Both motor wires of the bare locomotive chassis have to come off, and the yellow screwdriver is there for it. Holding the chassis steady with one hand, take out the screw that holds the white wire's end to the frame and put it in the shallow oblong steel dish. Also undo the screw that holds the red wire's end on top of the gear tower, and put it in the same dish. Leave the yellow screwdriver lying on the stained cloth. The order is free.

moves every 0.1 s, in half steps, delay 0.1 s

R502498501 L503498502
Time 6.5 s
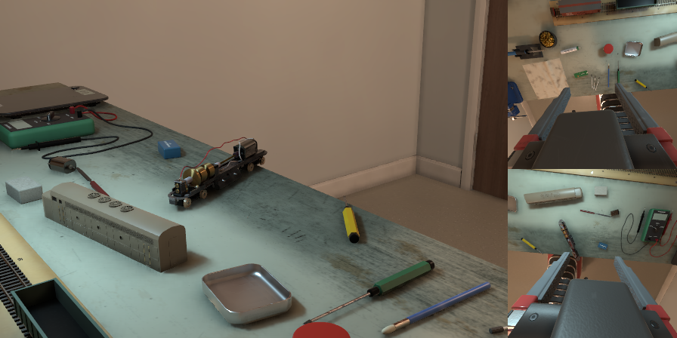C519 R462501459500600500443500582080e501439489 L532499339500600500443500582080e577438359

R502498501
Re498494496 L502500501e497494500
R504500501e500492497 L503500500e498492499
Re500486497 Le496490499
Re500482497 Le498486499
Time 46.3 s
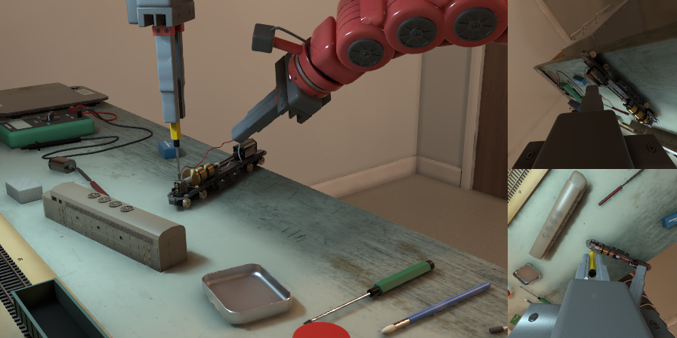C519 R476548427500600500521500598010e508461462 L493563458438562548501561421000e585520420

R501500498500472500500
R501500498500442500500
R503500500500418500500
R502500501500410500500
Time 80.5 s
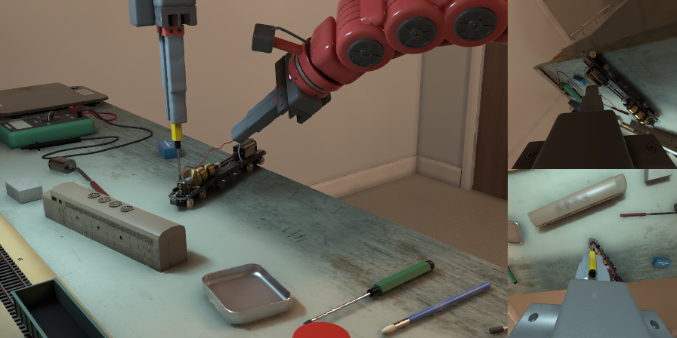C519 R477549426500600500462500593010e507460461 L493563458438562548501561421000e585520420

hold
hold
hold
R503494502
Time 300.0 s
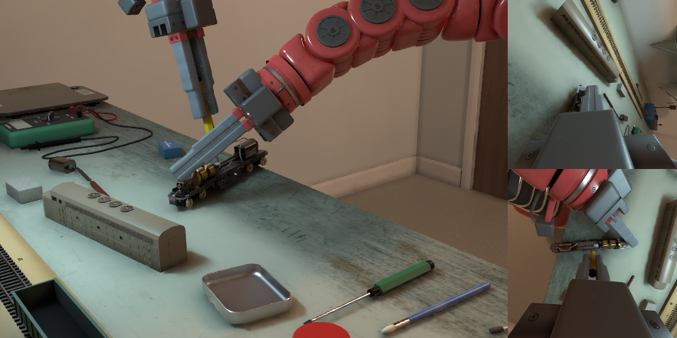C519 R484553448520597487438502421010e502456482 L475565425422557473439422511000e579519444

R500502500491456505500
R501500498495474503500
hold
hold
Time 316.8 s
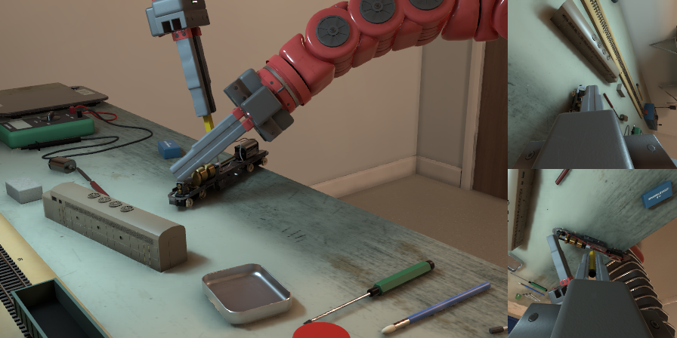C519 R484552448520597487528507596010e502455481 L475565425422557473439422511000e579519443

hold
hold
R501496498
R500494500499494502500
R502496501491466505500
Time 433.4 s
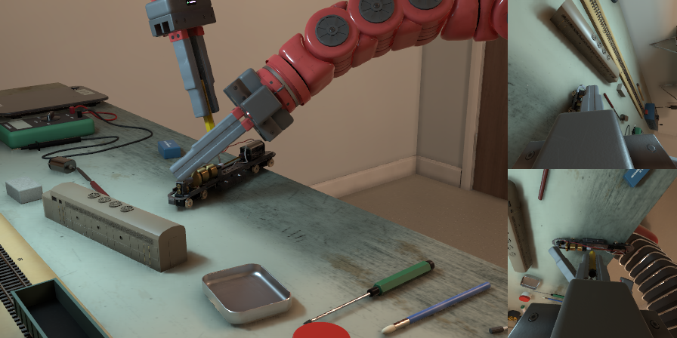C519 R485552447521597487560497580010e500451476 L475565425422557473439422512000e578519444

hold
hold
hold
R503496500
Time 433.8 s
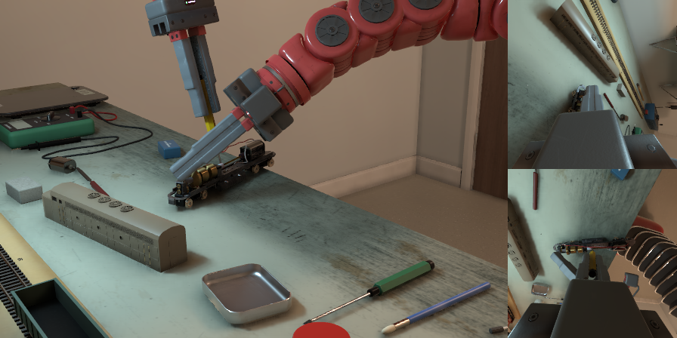C519 R485552447521597487570494571010e500450476 L475565425422557473439422512000e578519444

hold
R504496501
R507498501
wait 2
R504498501
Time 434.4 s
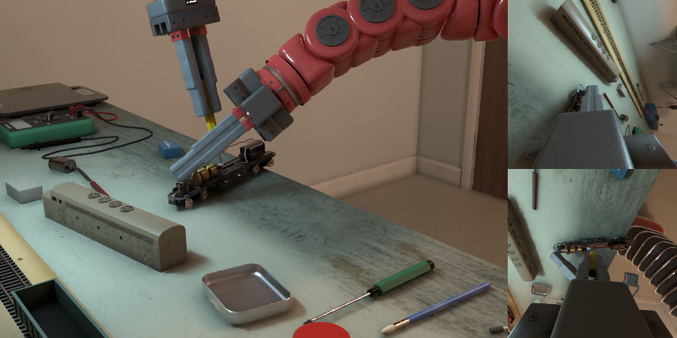C519 R485552447521597487570494571010e501450476 L475565425422557473439422512000e578519444

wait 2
R503500500501508498500
R504500498503514500500
R504500498503514500500
hold
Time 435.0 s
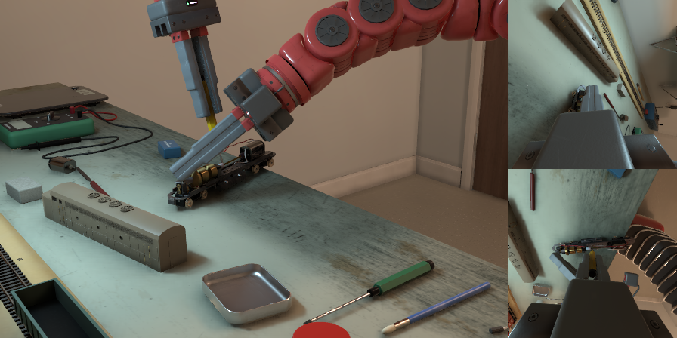C519 R485552447521597487572494569010e501450476 L475565425422557473439422512000e578519444

hold
hold
R504496498
R505496497
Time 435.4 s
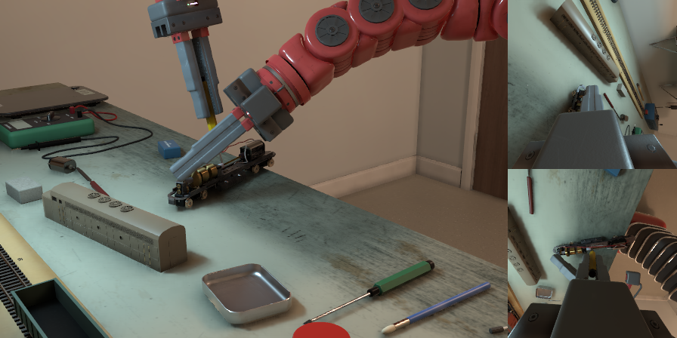C519 R485553447520597487575493566010e501449475 L475565425422557473439422512000e578519444

hold
hold
hold
hold
hold
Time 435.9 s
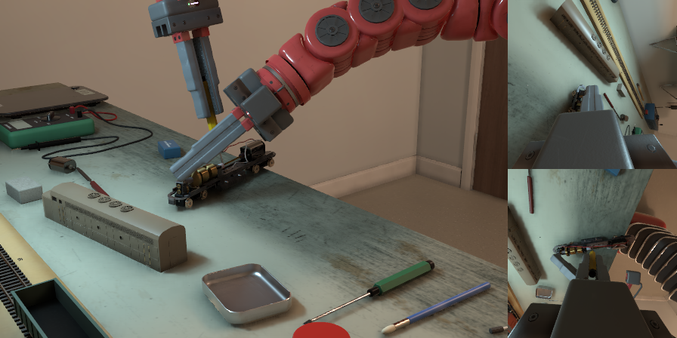C519 R485553447520597487575493566010e501449474 L475565425422557473439422512000e578519444

R504498498
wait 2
R504498498
hold
R506500499
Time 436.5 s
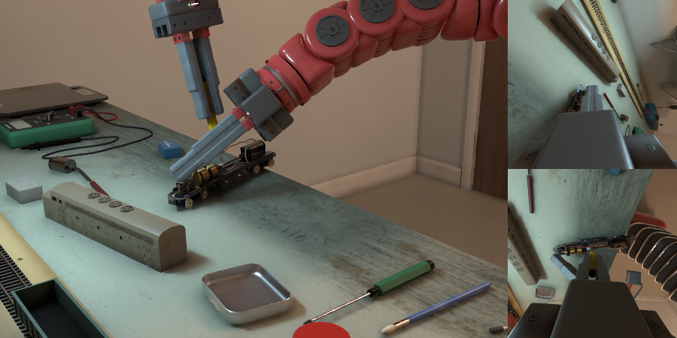C519 R485553447520597487575493566010e501449474 L475565425422557473439422512000e578519444

R506502499
hold
hold
hold
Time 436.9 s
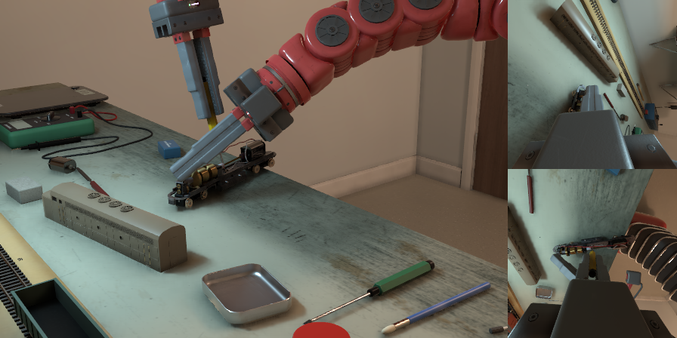C519 R486553447520597487575493566010e501449474 L475565425422557473439422512000e578519444

R503502500498492499500
R504502498497484500500
R504502498496478502500
R504502498495476503500
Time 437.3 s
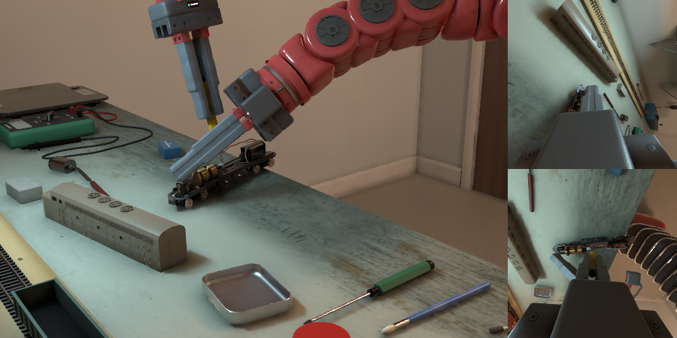C519 R485553447521597488571494570010e501450475 L475565425422557473439422512000e578519444

R504502498495476503500
R504502498495476503500
R503502500493476502500
R503502500493478502500
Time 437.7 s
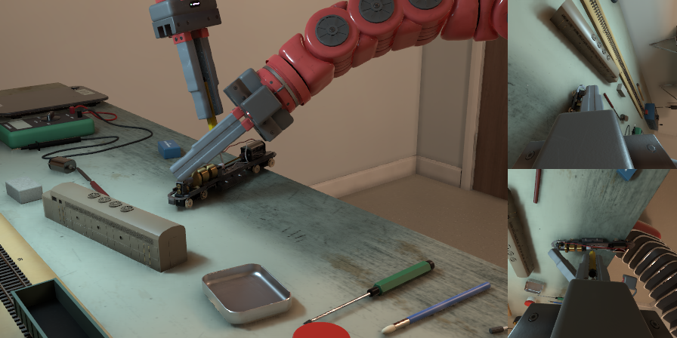C519 R486553447520597488563496578010e501451476 L475565425422557473439422512000e578519444

R503502500496484502500
R504502498
R504502498499496502500
hold
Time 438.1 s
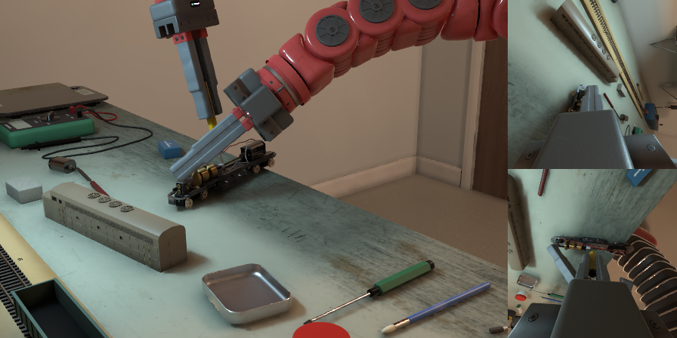C519 R485553447521597488555499584010e501452477 L475565425422557473439422512000e578519444

hold
hold
R504502501496492502500
R503502500496486502500
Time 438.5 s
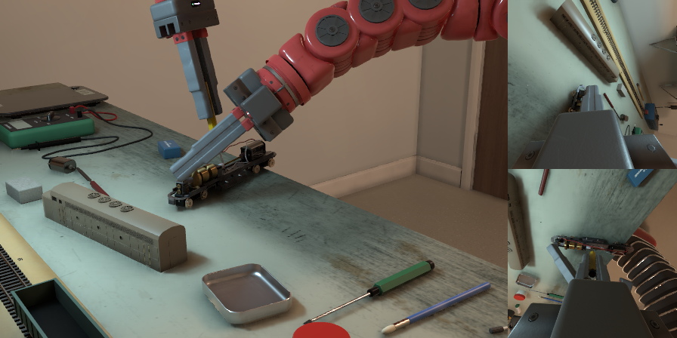C519 R485553447521597488554499584010e501452477 L475565425422557473439422512000e578519444

R506502499495480503500
R504502498495476503500
R504502498495476503500
R504502498495476503500
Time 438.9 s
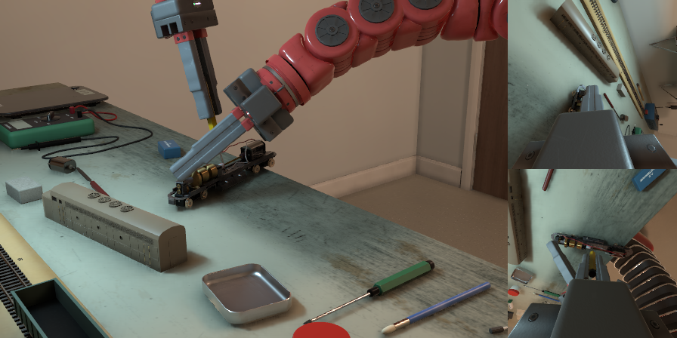C519 R486553447520597488546502589010e502452478 L475565425422557473439422512000e578519444

R504502498495476503500
R504502498495476503500
hold
R504502501496490502500
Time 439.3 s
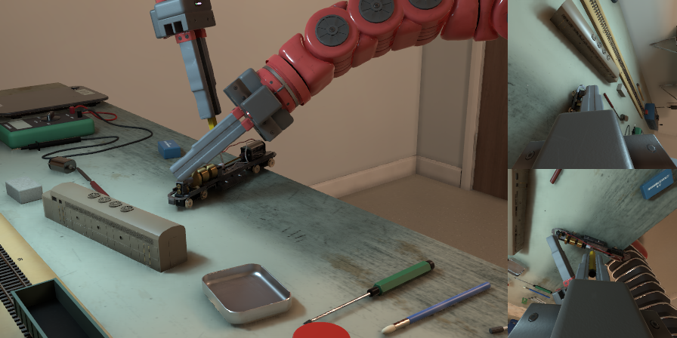C519 R486553447520597488534505594010e502453479 L475565425422557473439422512000e578519444

R503502500497496500500
hold
hold
R503502500497492500500
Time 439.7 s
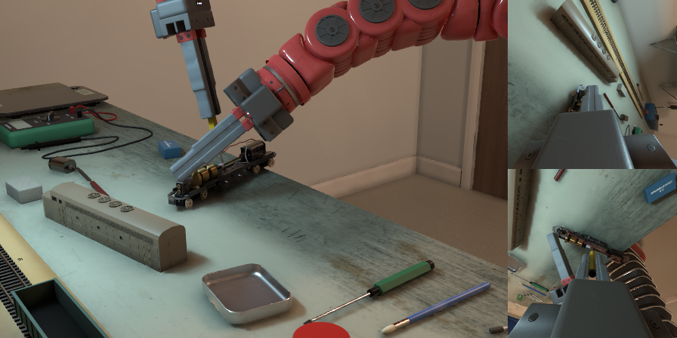C519 R486553447520597487530506595010e502454480 L475565425422557473439422512000e578519444

R504502498496484502500
R504502498495478503500
R504502498495476503500
R504502498495476503500
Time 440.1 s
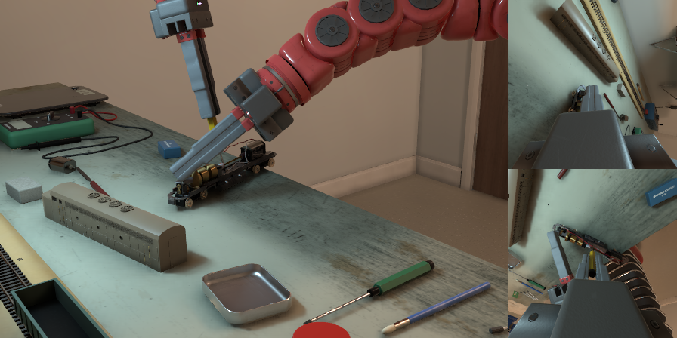C519 R486553447520597487524508597010e502454480 L475565425422557473439422512000e578519444

R504502498495476503500
R503502500493476502500
R503502500493476502500
hold
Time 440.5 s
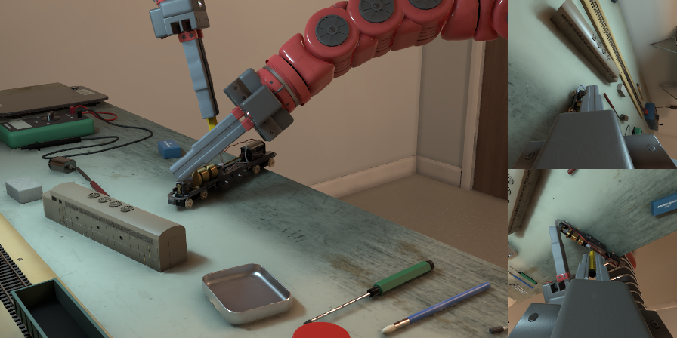C519 R486553447520597488510510599010e502455481 L475565425422557473439422512000e578519444

hold
R504502498499496502500
hold
hold
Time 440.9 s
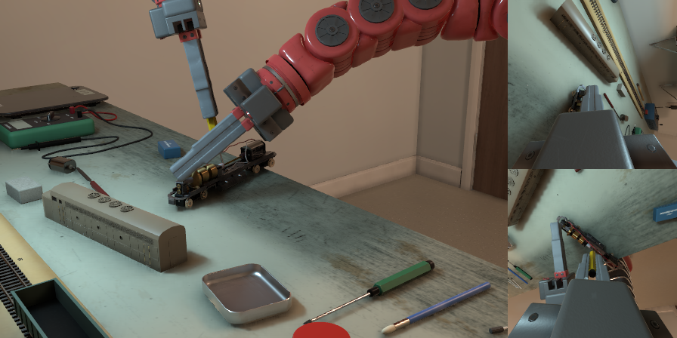C519 R485553447521597487503512599010e503456481 L475565425422557473439422512000e578519444

hold
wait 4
R504502498497492500500
R504502498496482502500e497500495
R504502498495474503500
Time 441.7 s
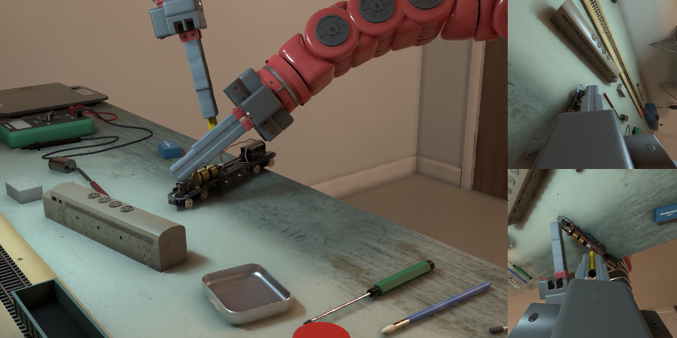C519 R485553447520597487502512599010e503456481 L475565425422557473439422512000e578519444

R504502498493470505500
R504502498492470504500
R504502498492470504500
R504502498492470504500e497502498
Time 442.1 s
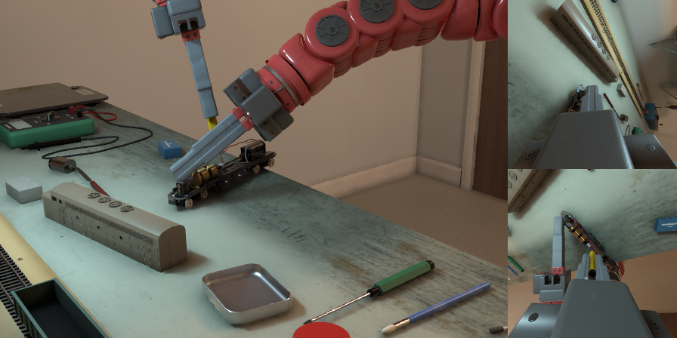C519 R486553447520597488485516598010e503456482 L475565425422557473439422512000e578519444

R503502500492470504500
R504502498493470505500
R504502498493470505500
R504502498493470505500
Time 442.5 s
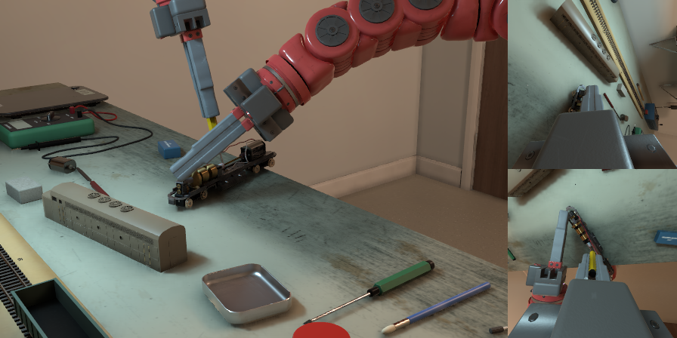C519 R485553447520597487470519594010e503456481 L475565425422557473439422512000e578519444

R504502498492470504500
R502502497493470502500e494502495
R502502497493470502500e491492488
R504502498493468505500
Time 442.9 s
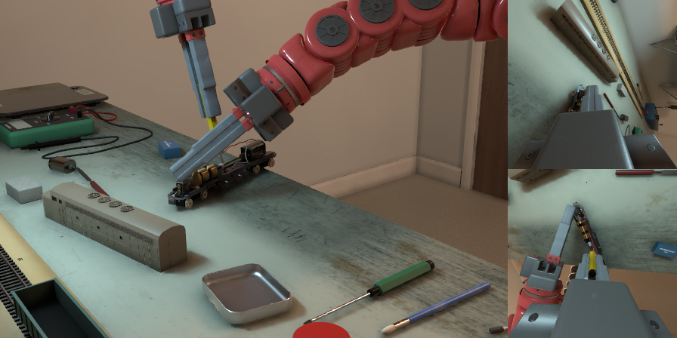C519 R486553447520597487455521587010e503457482 L475565425422557473439422512000e578519444

R504502498493470505500
R504502498495478503500
hold
hold
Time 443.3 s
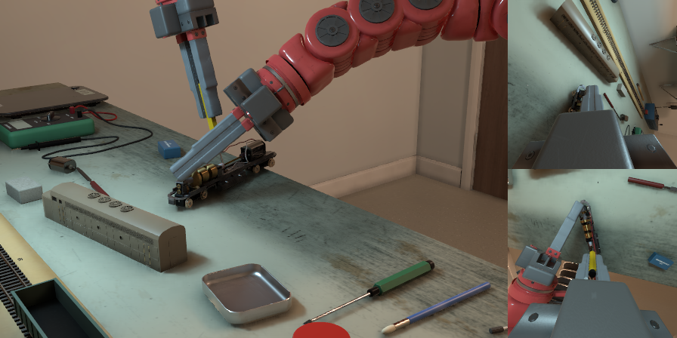C519 R485553447520597487441522577010e503456481 L475565425422557473439422512000e578519444

hold
hold
R503502500497492500500
R504502498496482502500
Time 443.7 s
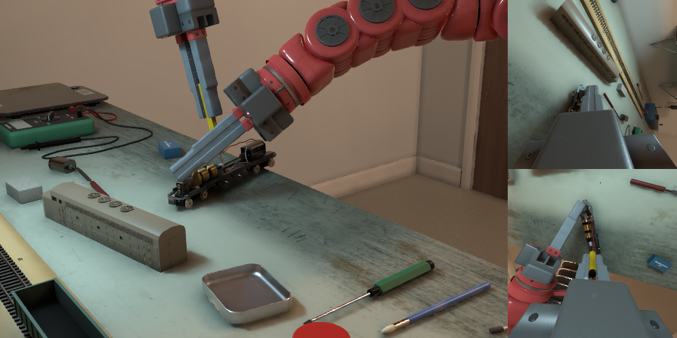C519 R485553447520597487439523576010e503456481 L475565425422557473439422512000e578519444

R504502498495474503500e500506500
R504502498493470505500e496500492
R503502500492470504500
R504502501492470504500
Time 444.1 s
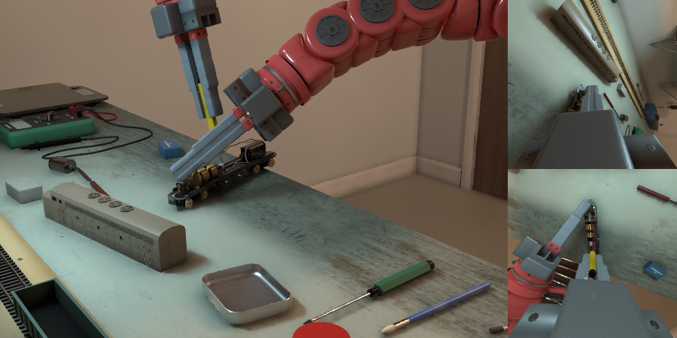C519 R485553447520597487429523566010e503456481 L475565425422557473439422512000e578519444

R506502499493470505500
R506502499493470505500
R504502498495470503500e498504496
R504502498495470503500e496500492
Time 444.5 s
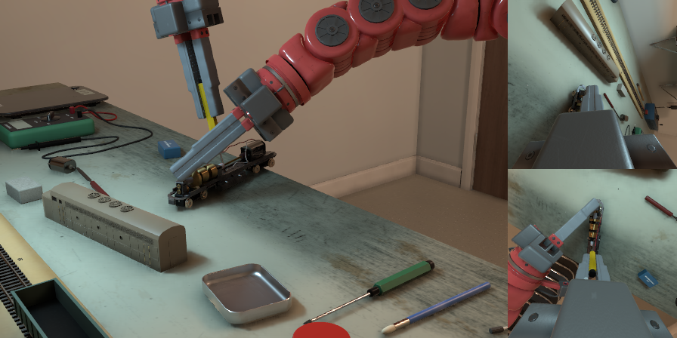C519 R486553447520597487418524553010e503456482 L475565425422557473439422512000e578519444

R504502498495468503500
R506502499493468505500
R504502501492470504500
R504502501492470504500e498508503
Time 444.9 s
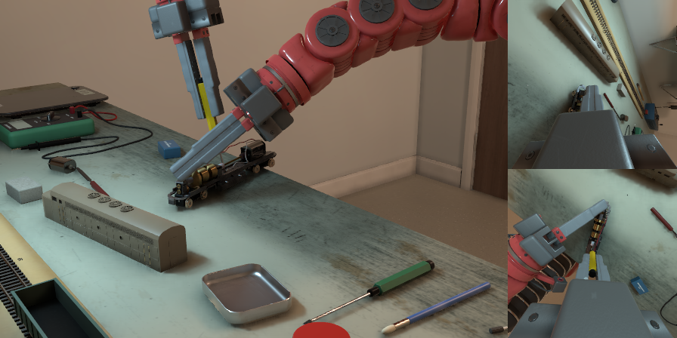C519 R486553447520597488410523537010e503456481 L475565425422557473439422512000e578519444

R503502500493470502500e494498495
R504502498495470503500
hold
R504502498499488502500e498500493
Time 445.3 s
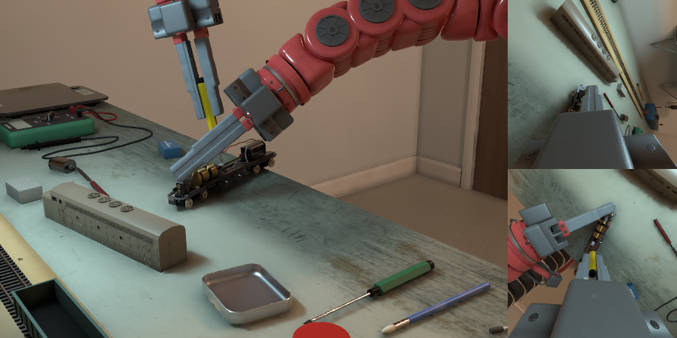C519 R485553447520597487405523521010e503456482 L475565425422557473439422512000e578519444

hold
hold
hold
hold
R504502501497492500500
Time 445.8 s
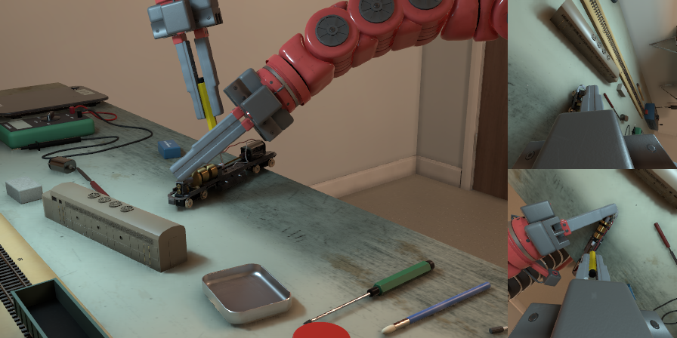C519 R485553447520597487404522518010e502456481 L475565425422557473439422512000e578519444

R504502501496482502500
R506502499495476503500
R506502499495474503500
R506502499495472503500
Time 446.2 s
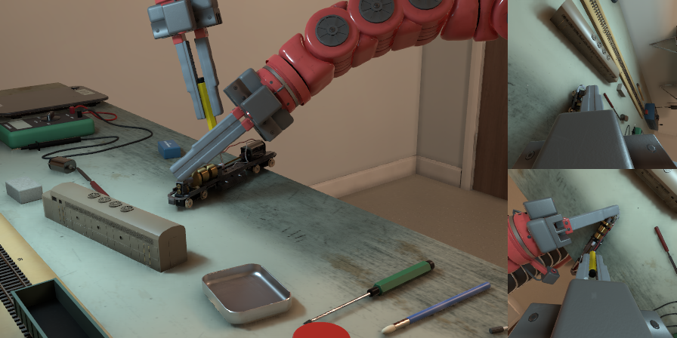C519 R485553447520597487403522510010e503456481 L475565425422557473439422512000e578519444

R506502499495472503500e498502496
R506502499495472503500e496498492
R506502499495472503500
R504502501493472502500
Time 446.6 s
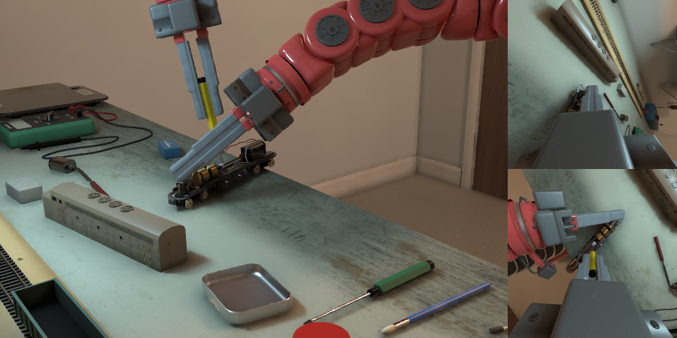C519 R485553447520597487402519493010e503456481 L475565425422557473439422512000e578519444

R504502501493472502500
R504502501493472502500
R506502499495472503500e498504496
R504502498495472503500
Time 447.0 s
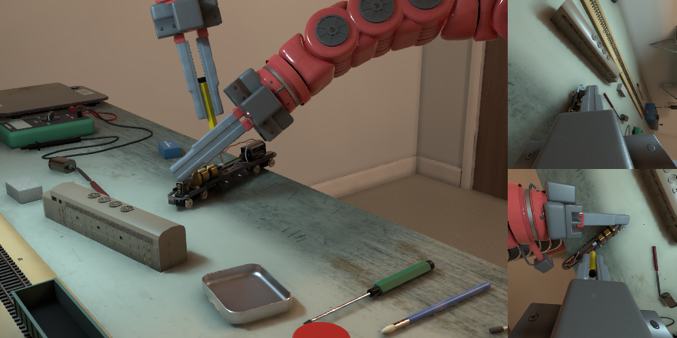C519 R485553447520597487404517479010e503457482 L475565425422557473439422512000e578519444

R504502498495472503500e493494487
R504502498495472503500
R506502499495474503500
R506502499496482502500
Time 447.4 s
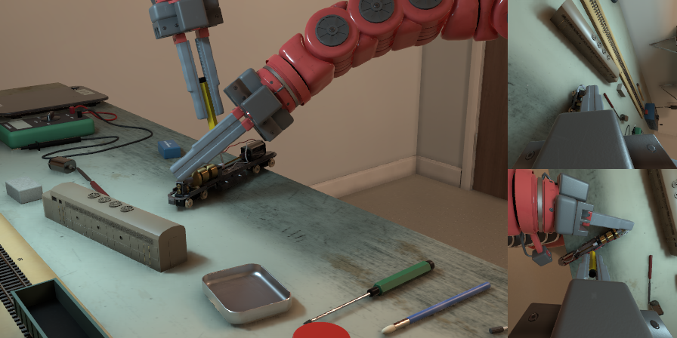C519 R485553447520597487408514464010e503456481 L475565425422557473439422512000e578519444

hold
hold
hold
hold
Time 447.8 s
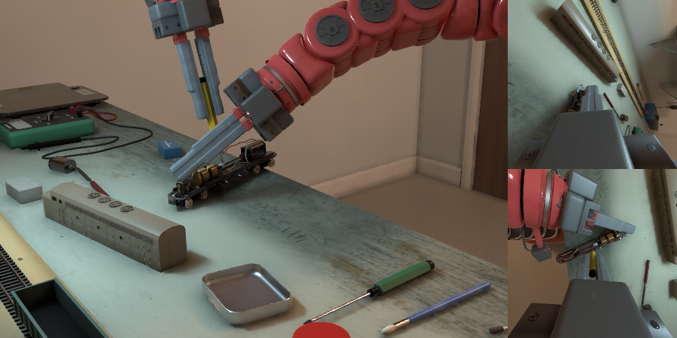C519 R485553447520597487411513457010e503456482 L475565425422557473439422512000e578519444

R504502498500494500500
R504502498499488502500
R504502498496482502500
R504502498496480502500
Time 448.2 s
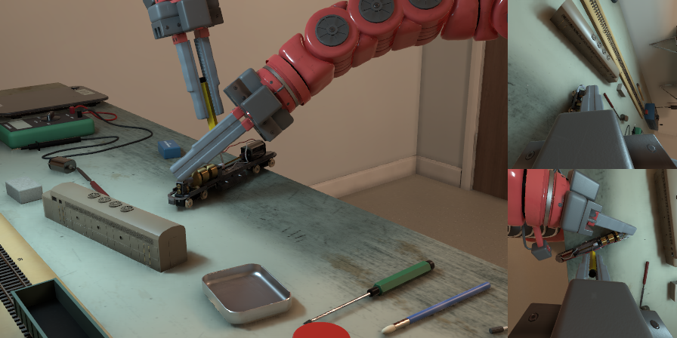C519 R485553447520597487412512454010e503456482 L475565425422557473439422512000e578519444

R504502498496480502500
R504502498496480502500e497500495
R504502498496480502500
R504502498496480502500e495496491
